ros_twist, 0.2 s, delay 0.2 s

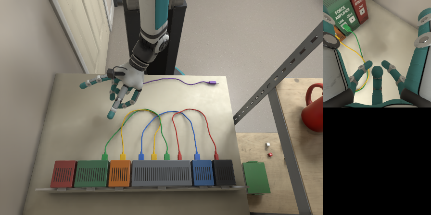R 418 -230 102, 37 -59 -72, -80 19 -57, 94, tips 0 -124 123, 112 -36 129, 12 16 147, 13 -17 93, -20 -6 146. Base. Camera 768 -174 756, -41 13 -90, 19 98 6

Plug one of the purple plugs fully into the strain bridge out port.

twist: {linear: {x: -0.113, y: 0.050, z: -0.010}, angular: {x: 0.02, y: 0.00, z: -0.69}}
gripper: {position: 0.094}
thumb: {thumb_x: 0.000, thumb_y: 0.000, thumb_z: 0.000}
index: {index_x: 0.000, index_y: 0.000, index_z: 0.000}
middle: {middle_x: 0.000, middle_y: 0.000, middle_z: 0.000}
ring: {ring_x: 0.000, ring_y: 0.000, ring_z: 0.000}
little: {little_x: 0.000, little_y: 0.000, little_z: 0.000}
cmd_vel: {linear: {x: 0.000, y: 0.000}, angular: {z: 0.00}}
